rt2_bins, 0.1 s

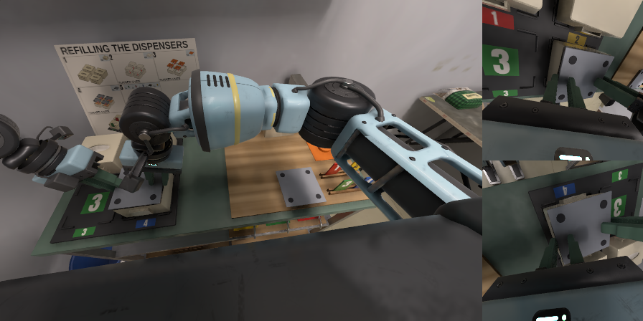R 410 176 931, -1 32 -95, 1 95 32, 21. L 410 281 931, -1 -38 -93, 1 -93 38, 19. Base. Head -8 55. Camera 185 -10 1302, 57 -8 -82, -14 -99 0

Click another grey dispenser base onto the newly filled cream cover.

0 128 125 127 130 127 129 210 127 132 128 130 127 128 214 128 128 128 128 128
